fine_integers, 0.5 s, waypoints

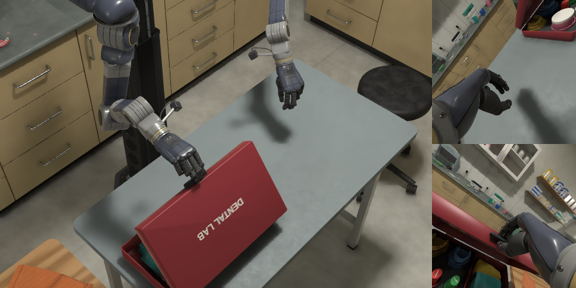R 513 -341 1075, 53 -2 -84, 84 -3 54, 10, tips 15 34 125, 23 58 125, 6 60 125, -10 41 62, -21 40 56. L 439 169 943, 0 0 -100, -91 42 0, 20, tips 15 -29 124, 24 -64 125, 7 -64 125, -10 -41 66, -21 -39 60. Base. Camera 1246 -1075 2353, -45 50 -74, 74 67 0
51250,-34137,107469,19301,18651,5402,970,1519,3439,12457,2293,5833,12484,592,5985,12465,-966,4088,6222,-2100,4002,5617,43912,16887,94284,16940,-26440,-56,2046,1496,-2899,12443,2356,-6445,12546,652,-6444,12494,-984,-4060,6626,-2147,-3914,5956,0,0,0

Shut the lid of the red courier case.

47417,-34007,104206,18557,17950,6278,1842,1514,2947,12456,2282,6516,12561,592,6308,12471,-970,4085,6209,-2070,4009,5608,43893,16919,94287,16940,-26440,-50,2029,1513,-2828,12402,2368,-6490,12466,678,-6482,12488,-985,-4063,6641,-2128,-3915,5959,-4,3,-3
